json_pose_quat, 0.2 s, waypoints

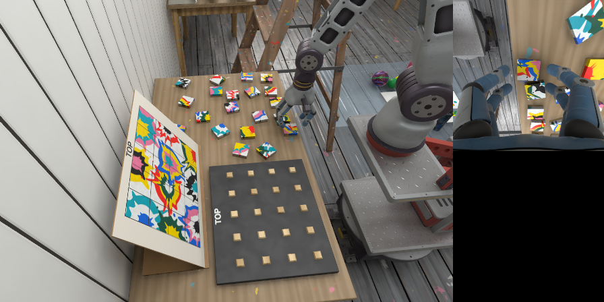R 605 -108 64, 1 1 -100, 100 1 1, 60, tips 19 -38 147, 18 38 147, -18 38 147, -18 -38 147. Camera 896 555 746, -5 -62 -78, -100 9 -1
{"arm": {"position": [0.605, -0.108, 0.064], "rotation": [0.002, 0.705, 0.709, 0.006], "gripper": 0.060, "thumb": [0.019, -0.038, 0.147], "index": [0.018, 0.038, 0.147], "middle": [-0.018, 0.038, 0.147], "ring": [-0.018, -0.038, 0.147]}}

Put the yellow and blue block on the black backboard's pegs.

{"arm": {"position": [0.605, -0.110, 0.064], "rotation": [0.001, 0.731, 0.683, 0.006]}}
